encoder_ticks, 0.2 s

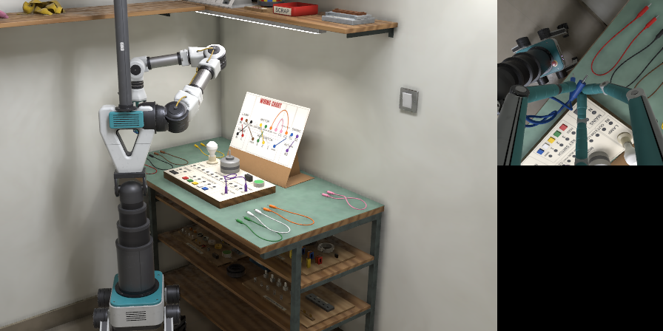R joints 131 33 -97 128 -59 83 -39, 284 -35 1046, 1 0 -100, 65 -76 1, 7, tips 0 -13 199, 6 7 198, -5 6 198. Torso joints 285. Base. Camera -2683 -240 1935, 94 -9 -34, -10 -100 0
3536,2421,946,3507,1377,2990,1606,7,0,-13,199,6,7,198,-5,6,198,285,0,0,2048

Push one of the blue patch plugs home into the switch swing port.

3546,2393,965,3511,1401,2979,1638,0,0,-3,196,-1,0,194,0,0,195,285,0,0,2048
